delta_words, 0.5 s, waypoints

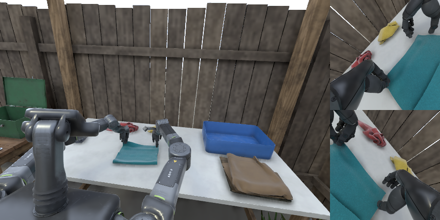R -44 600 929, 0 100 1, -27 -1 96, 51, tips 14 14 124, 23 80 127, 3 79 126, -13 80 122, -28 81 110. L -259 595 925, 0 100 0, -39 0 -92, 0, tips 13 -43 124, 21 -47 124, 4 -52 126, -13 -47 122, -28 -49 109. Base. Camera 641, 1 35 94, 100 -4 0

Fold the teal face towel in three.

R left 6 down 6 away 13 tipaway 1 cw 3 tipleft 1 open 1t501500500i498500498m501500499r500501500l500501500 L right 0t505473487i499515493m501510495r500500500l500499500 B500500500
